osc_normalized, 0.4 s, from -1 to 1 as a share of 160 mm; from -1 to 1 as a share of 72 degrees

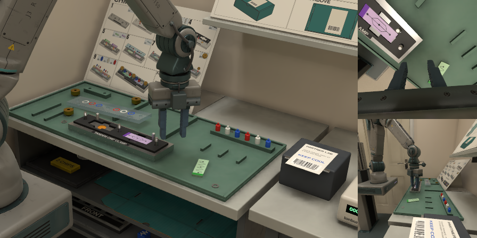R 445 -188 79, 1 0 -100, 74 -67 1, 37. Camera -497 -769 620, 78 47 -42, 53 -85 4

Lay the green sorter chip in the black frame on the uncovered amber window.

[-0.008, -0.418, -0.087, -0.001, 0.001, -0.356, 0.33]
